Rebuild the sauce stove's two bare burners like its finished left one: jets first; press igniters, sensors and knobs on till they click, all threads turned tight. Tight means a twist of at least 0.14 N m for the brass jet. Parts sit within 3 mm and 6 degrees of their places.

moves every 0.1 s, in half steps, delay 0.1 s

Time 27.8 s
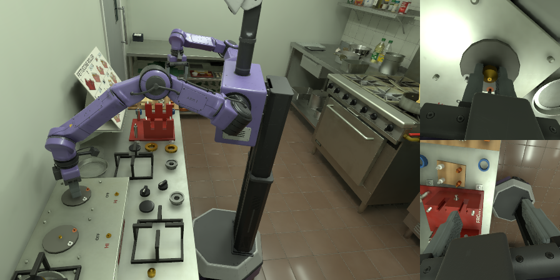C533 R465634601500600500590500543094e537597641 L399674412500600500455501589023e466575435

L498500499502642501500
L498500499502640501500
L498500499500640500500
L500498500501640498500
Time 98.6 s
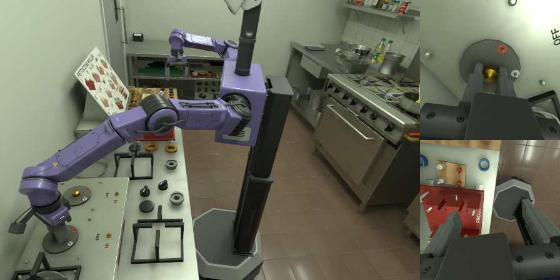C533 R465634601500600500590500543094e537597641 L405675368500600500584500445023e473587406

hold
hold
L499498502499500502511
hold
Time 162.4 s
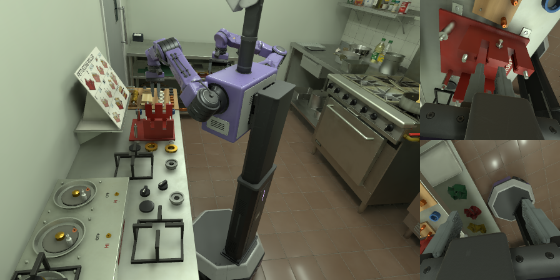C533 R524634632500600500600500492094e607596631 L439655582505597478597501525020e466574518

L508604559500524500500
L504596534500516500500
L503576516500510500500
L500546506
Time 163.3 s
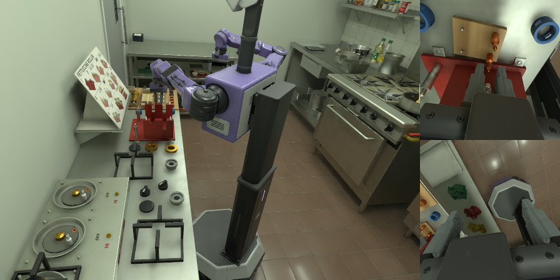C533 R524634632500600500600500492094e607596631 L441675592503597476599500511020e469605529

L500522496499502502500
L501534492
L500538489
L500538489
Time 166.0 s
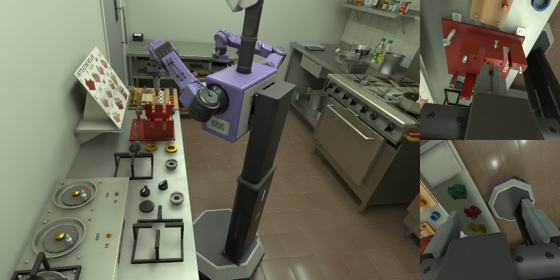C533 R525634633500600500600500492094e607597631 L439644581504597477598501520006e461572512

L473484357498478499500e463420379
L474502355499480497500
L472512355498482499500
L472516355498482499500
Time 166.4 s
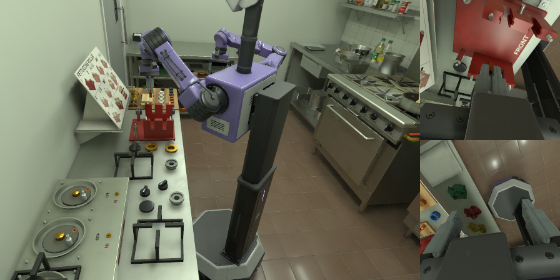C533 R524634632500600500600500492094e607596631 L435641561506597478595501530006e456561497

L472516355498482499500
L472516355500482500500e487478382
L472516355501482498500e490486381
L469516356499482497500e496494381
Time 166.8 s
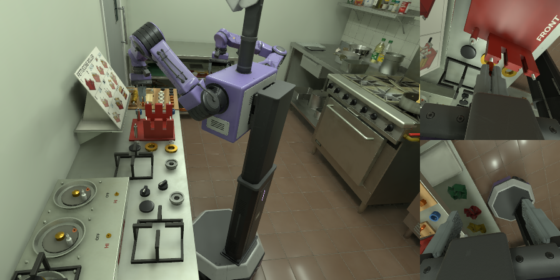C533 R524634632500600500600500492094e607596631 L430643537509597478592501540006e453555478

L469516356499482497500e503500386
L469518356498482499500e508504388
L472516355498482499500e513508387
L472516355497482501500e518514389
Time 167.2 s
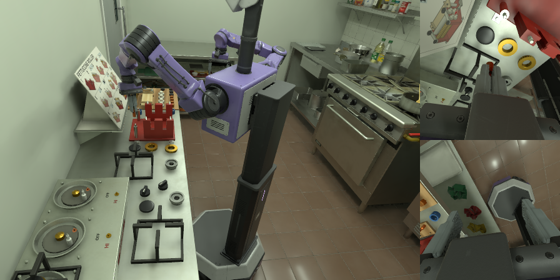C533 R524634632500600500600500492094e607597631 L424646514511597480587500549006e453555458

L472516355498482499500e521518393
L472518355498482499500
L472518355498482499500
L474520355498482499500e546480462
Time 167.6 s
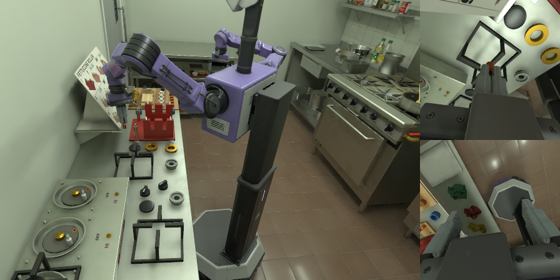C533 R524634632500600500600500492094e607596631 L419648490513597482582500558006e456557439

L472518355498482499500e554444522
L470516354498482499500e550432555
L467510355497482501500e534452547
L467512355497482501500e515478523
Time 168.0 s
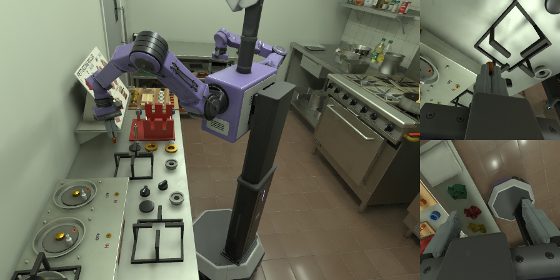C533 R524634632500600500600500492094e607597631 L414652464516597483575499566006e465550439

L468514353497482501500e501492515
L469520351497480501500e485502518
L471526356497478501500e472510524
L473534368497480501500e458520525
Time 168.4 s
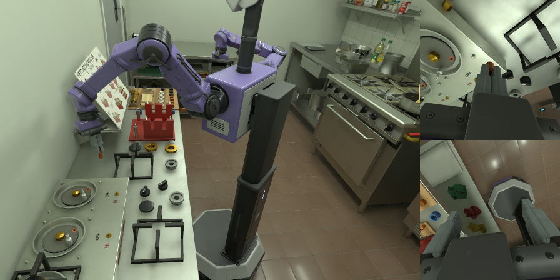C533 R524634632500600500600500492094e607597631 L409654443518597484568499573006e465549440

L476542382497484501500e449532521
L482548412499490502500e453536512
L488550442500494500500e463534501
L494536472500496500500e478522496
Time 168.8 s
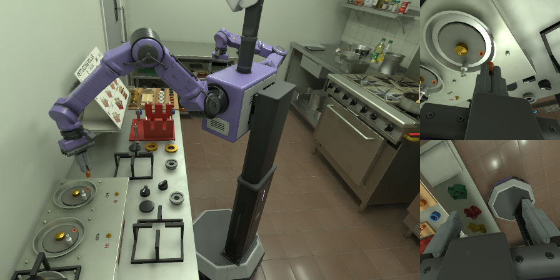C533 R524634633500600500600500492094e607597631 L405660423519597486561500580006e458553444

hold
hold
hold
hold
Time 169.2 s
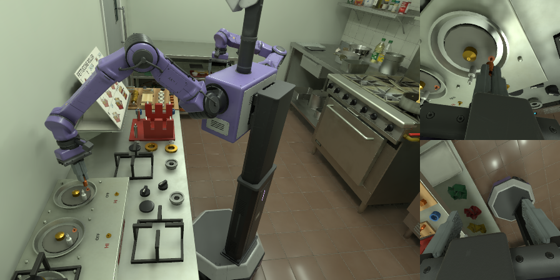C533 R524634632500600500600500492094e607596631 L404665419519597486559500581006e455556443

hold
L503506499
L507512498
L509518499
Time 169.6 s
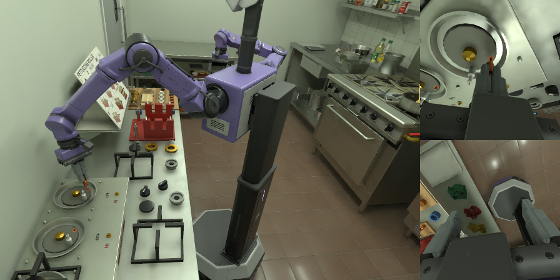C533 R524634632500600500600500492094e607597631 L404665419519597486559500581006e455556443

L504520500
L502522501498500499500
L500522500
L500516500
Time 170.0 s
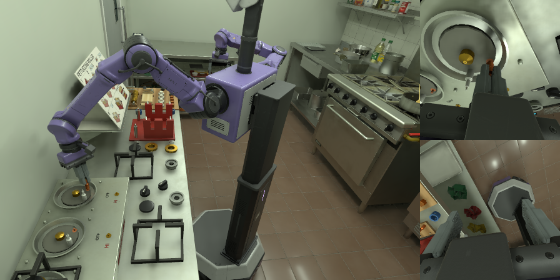C533 R524634632500600500600500492094e607597631 L405668419520597486559500581006e454558443

hold
hold
hold
hold
L500504500502500501514
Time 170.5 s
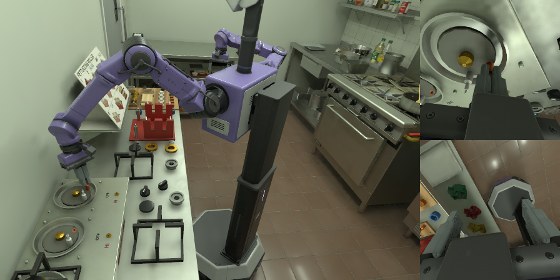C533 R525634632500600500600500492094e607596631 L405670420519597485559501581006e453558443

hold
hold
hold
hold
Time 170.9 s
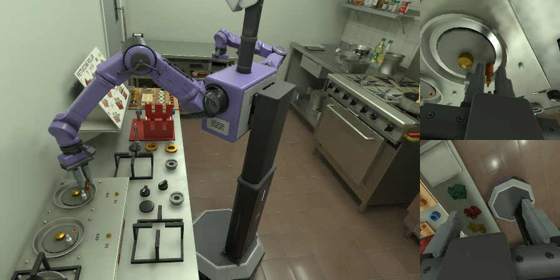C533 R524634632500600500600500492094e607597631 L405670419519597486559500581020e453559443

L503498499508500512500e516488491
L503496497515500523500e531478480
L506496496523500530500e546472470
L508494495522500532500
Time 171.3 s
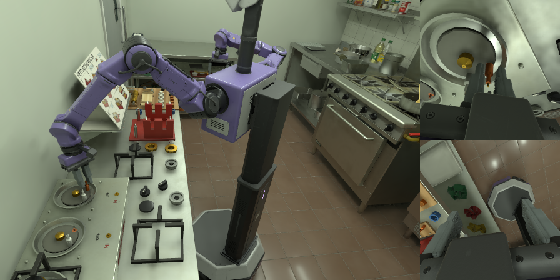C533 R524634633500600500600500492094e607597631 L405670419514598489559500581020e455557442

L506496496517500523500e535482475
hold
hold
hold
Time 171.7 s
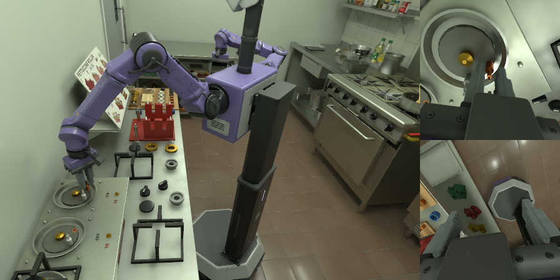C533 R525634632500600500600500492094e607596631 L406669419500600500559500581020e461554437

hold
L502500501500500500481
hold
hold
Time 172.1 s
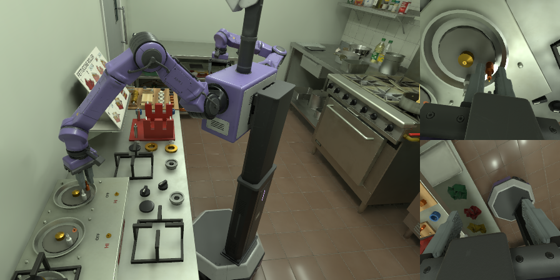C533 R524634632500600500600500492094e607596631 L406669419500600500559500581006e461554437

L500500500
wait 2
L500502500
Le493500508
hold
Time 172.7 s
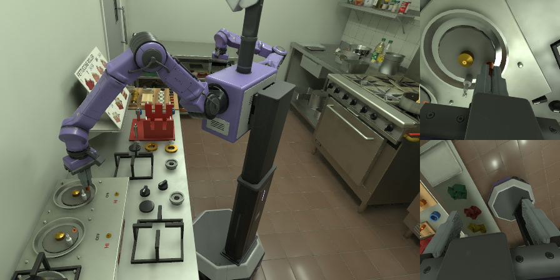C533 R524634632500600500600500492094e607596631 L406669419500600500559500581006e461554437

hold
hold
hold
L500512500
L500522500e485512505
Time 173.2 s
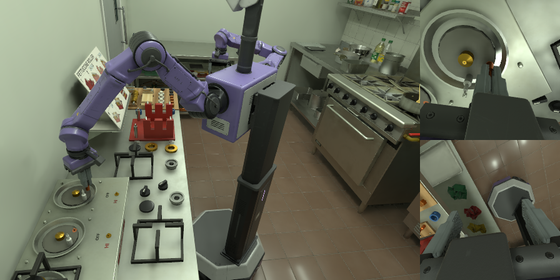C533 R524634632500600500600500492094e607596631 L406669419500600500559500581006e461553438

L500532500e480516507
L500538500e477518509
L502538501
hold
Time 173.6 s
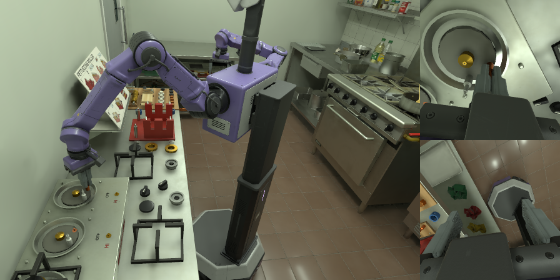C533 R525634633499600500600501492094e607596631 L406670419498600499559501581006e459554440

hold
hold
L502522501e491506507
L502508501e494498517
L502502501
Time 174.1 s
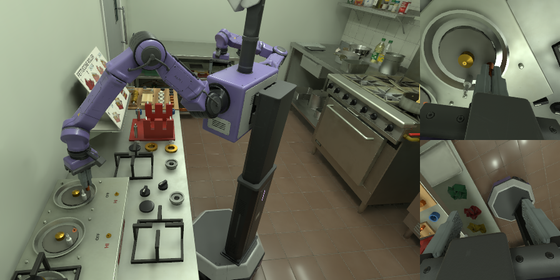C533 R525635633499600500600501492094e607597631 L406670419498600499559502581006e459554440

L502496501
L502494501
hold
hold
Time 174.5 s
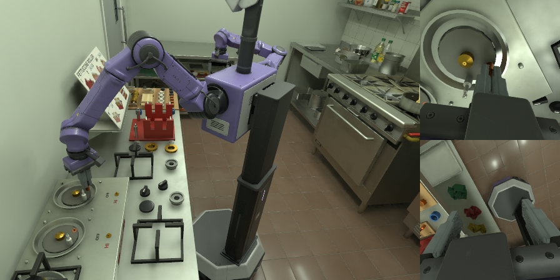C533 R524634632500600500600500492094e607597631 L406670419499600500559500581006e459553442

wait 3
L502490501
hold
L502488501
hold
hold
L502488501498500499514
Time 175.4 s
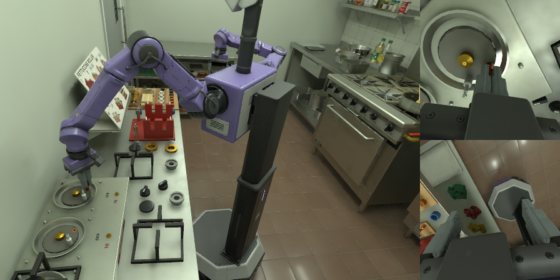C533 R524634632500600500600500492094e607596631 L406670419500600500559500581006e459553442

hold
hold
hold
L500504500
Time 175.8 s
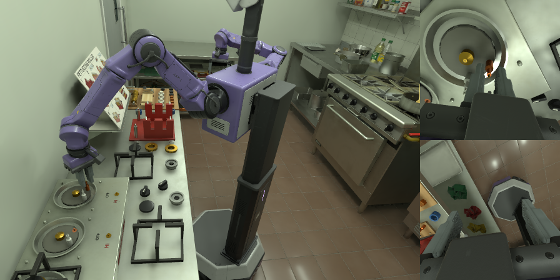C533 R525634633500600500600500492094e607596631 L406668419500600499559501581020e459553443

hold
hold
hold
hold
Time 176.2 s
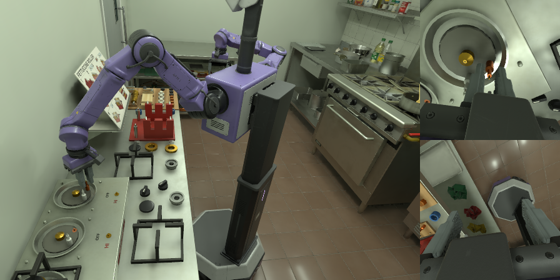C533 R524634632500600500600500492094e607596631 L406669419500600500559500581020e459553443

hold
hold
hold
hold
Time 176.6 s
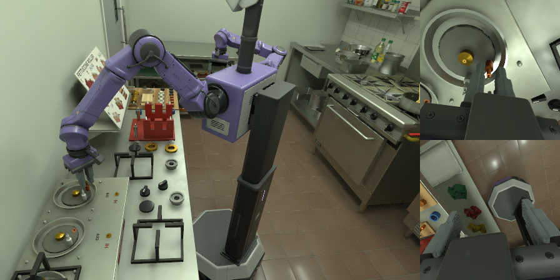C533 R524634632500600500600500492094e607596631 L406669419500600500559500581020e459553443

L500504500
L498506499
hold
hold
hold
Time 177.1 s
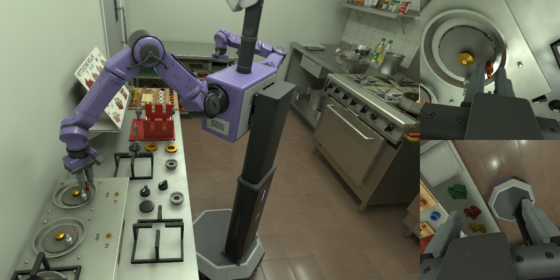C533 R524634632500600500600500492094e607596631 L406669419500600500559500581020e458553443

hold
L502482501e506490513
L504462501e511480528
L509432504e522464549
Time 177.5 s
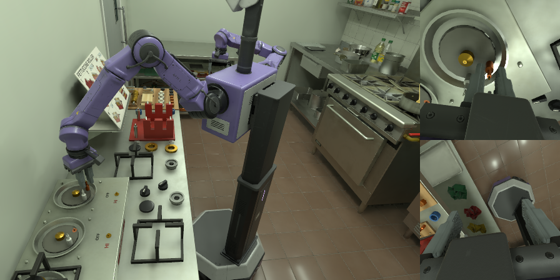C533 R524634632500600500600500492094e607597631 L406668419500600500559500581020e459553443

L521418512e532456563
L543434527e536456576
L560464538e532464574
L557500535e518480554
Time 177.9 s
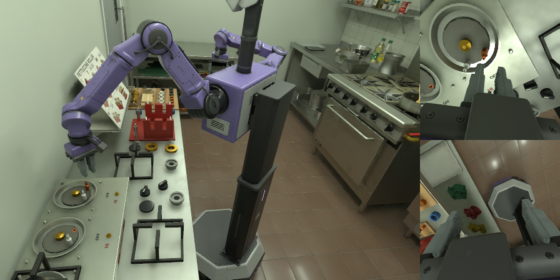C533 R524634632500600500600500492094e607596631 L410657421500600499559501581020e463546452

L539522521e503494525
L518524509e495502507
hold
L502506501
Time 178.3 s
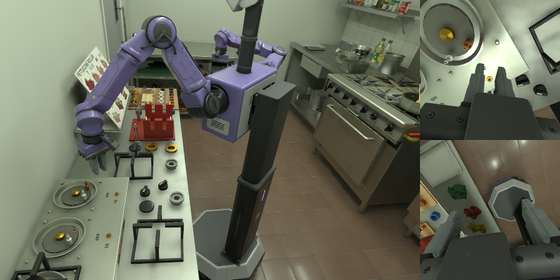C533 R524634632500600500600500492094e607596631 L417659425500600499559501581020e465544459

hold
hold
hold
B500500495
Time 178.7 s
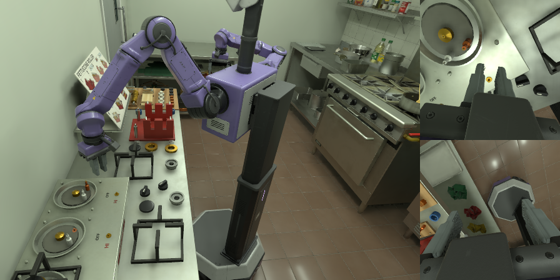C533 R525634633500600500600500492094e607596631 L417659425500600499559500581020e465544459

B500500481
L499500502 B500500462
R503500503 B500500447
R505502504 L500496506 B500500444
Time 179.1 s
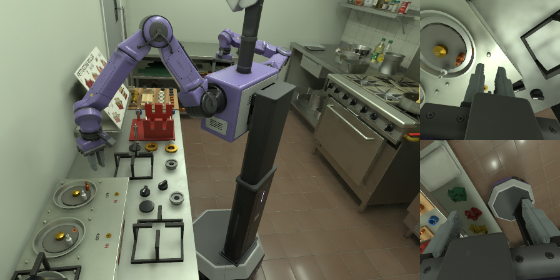C533 R533634634500600500599500485094e613596628 L411660434500600500565500576020e463544463

B500500453
B500500471
L500502496
R495498496 L498504493
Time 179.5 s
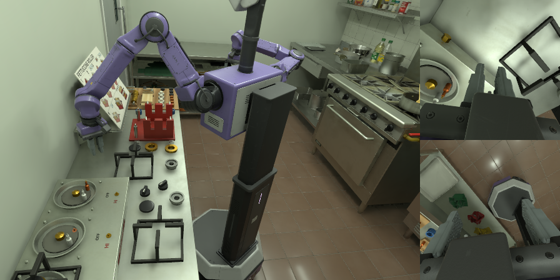C533 R549635636499600500596501473094e629597619 L404659452500600499573501568020e458544476

hold
L501500498
hold
hold
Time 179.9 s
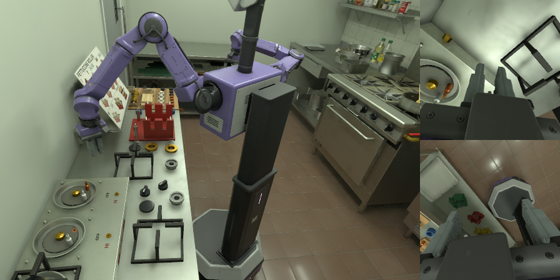C533 R548634636500600500596500474094e629597619 L404659451500600500573500569020e458544476

hold
hold
L507492515500502500500
L513482533500506500500
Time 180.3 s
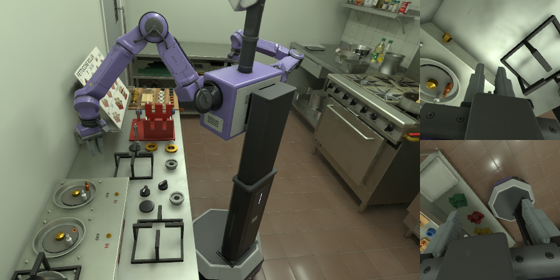C533 R548634636500600500596500474094e628597619 L404659451500600500573500569020e458544476

L523478553500516500500
L526482561500526500500e533484536
L529490569500536500500e533486542
L529494571500542500500e532488540
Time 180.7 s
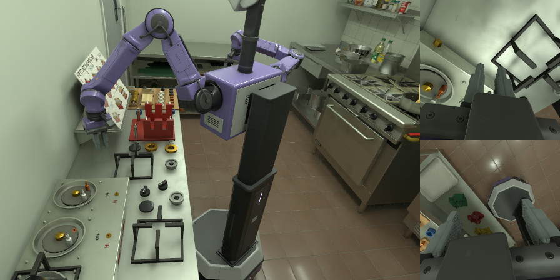C533 R548634636500600500596500474094e628597619 L409656461500600499581501559020e464541481

L530498578500546500500
L534498586500548500500
L537498593501548498500
L542500599501548498500
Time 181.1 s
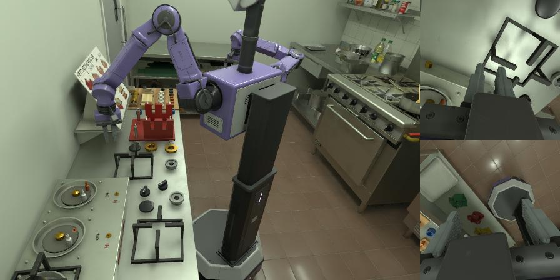C533 R548634636500600500596500474094e628596619 L413656472499600499592501538020e469539485

L543500602501548498500
L542502604502548501500
L542500604502548501500
L542500604502548501500e533496525
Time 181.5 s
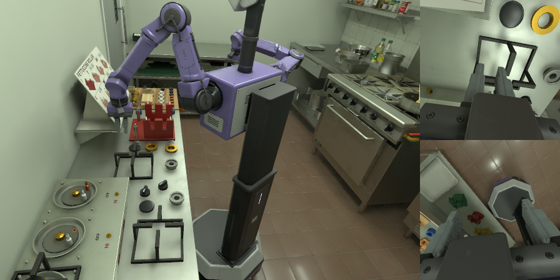C533 R548634636500600500596500474094e628596619 L420656489500600499599501512020e475538489

L540500603501548498500
L539500605501548498500
L534500607501548498500
L532500608503546499500
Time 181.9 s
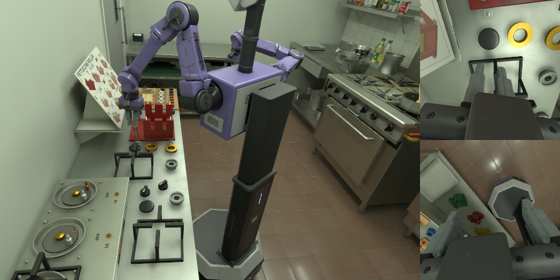C533 R548634636500600500596500474094e629596619 L428656509500600499598500480020e481537495

L530502608503546499500
L527502609503546499500
L523500609502548501500
L520500610502548501500
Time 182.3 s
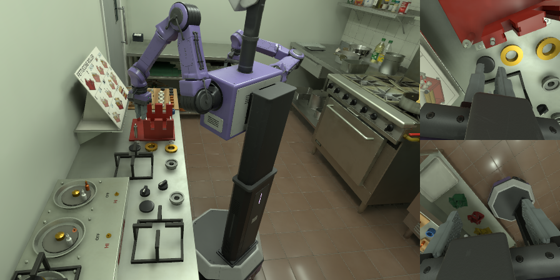C533 R548634636500600500596500474094e629596619 L433656524500600499591500458020e482538498

L518500611503548499500
L515500613501548498500
L511500613501548498500
L509500612500548500500
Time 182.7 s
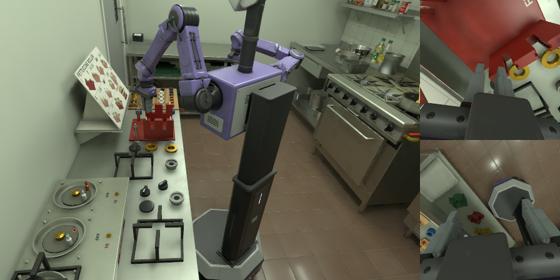C533 R548634636500600500596500474094e629596619 L436656545500600499573500432020e480542505

L507502612502548501500
L507500612502548501500
L507500612503546499500
L505500611503546499500
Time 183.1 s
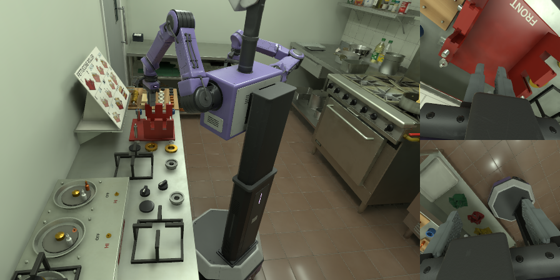C533 R548634636500600500596500474094e629596619 L437656561499600499555500416020e477546511

L506504607502546501500e482546549
L506506603502548501500e483548549
L506512596500548500500
L505516588500548500500
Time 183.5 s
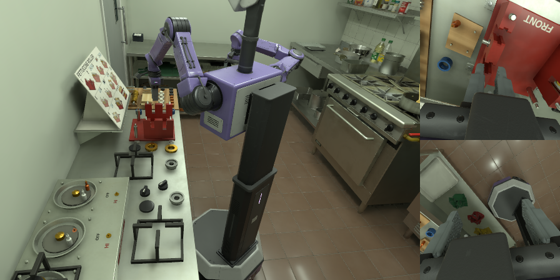C533 R548634636500600500596500474094e629597619 L438657579500600500530500405020e474553519

L506526581500546500500
L504538574502544501500
L503560570502540501500
L504578562502534501500
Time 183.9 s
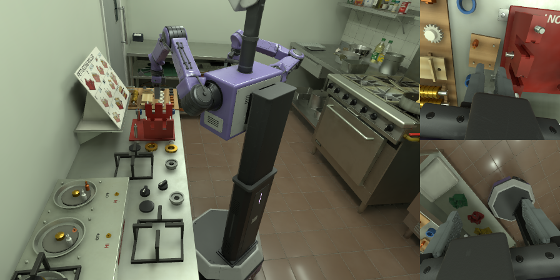C533 R548634636500600500596500474094e629597619 L439661593500600499504499400020e470563527

L503580544502526501500
L502568524502516501500
L499542508502508501500
L500520500
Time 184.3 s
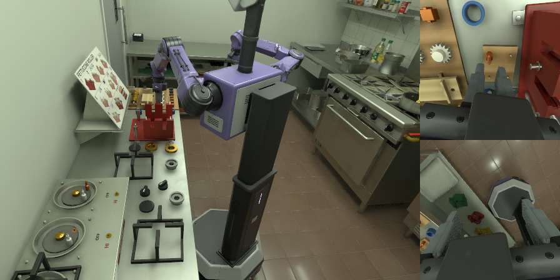C533 R548634636500600500596500474094e629597619 L440674600500600499489499401020e467575533

hold
hold
L500500500
hold
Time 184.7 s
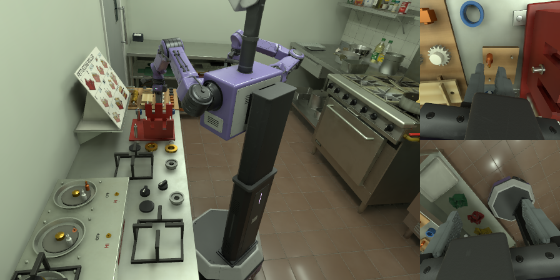C533 R548634636500600500596500474094e629597619 L440675600499600500489500401020e467576534

L500510500
L500526500501500498500
L500540500
L500546500
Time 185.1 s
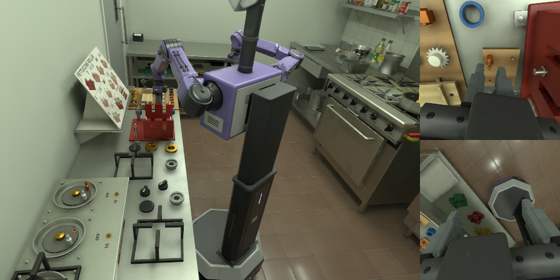C533 R548634636500600500596500474094e629597619 L440677600500600500488500401020e466577534

L500540500e483528504
hold
L500510500
hold
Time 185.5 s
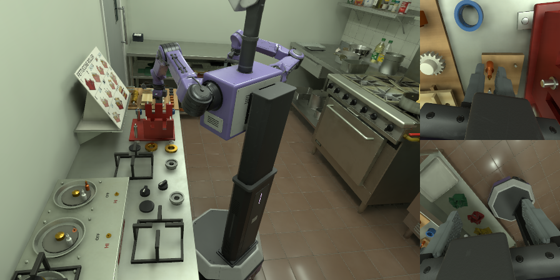C533 R548634636500600500596500474094e629597619 L440683600500600500489500401020e464582535

hold
hold
L500500500500500500481
hold
hold
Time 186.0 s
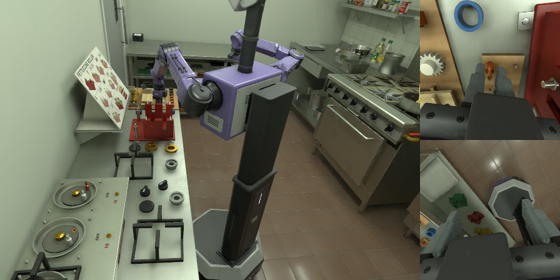C533 R548634636500600500596500474094e629597619 L440684600500600500489500401011e464582535

hold
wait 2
L500482500
L499460497
L496430488500496500500
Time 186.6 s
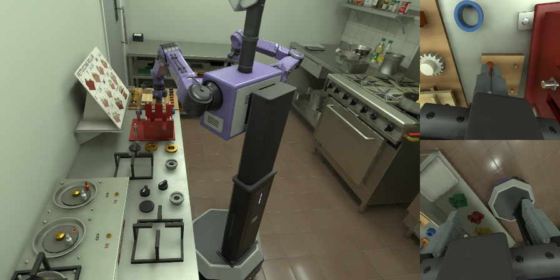C533 R548634636500600500596500474094e629597619 L440683600500600500489500401005e464582535

L495410473498492499500
L494398455498484499500
L492396437498478499500
L487402420500470500500
